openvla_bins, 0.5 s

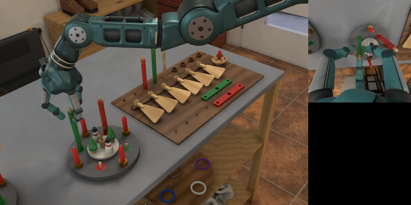R -222 29 862, 5 78 62, 98 -16 11, 31, tips 0 -25 152, 21 12 152, -20 12 152. Base. Camera 690, -5 -80 -60

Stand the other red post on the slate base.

127 117 121 128 128 128 60 128 128 128 128 128 128 129 127 128 128 128 128
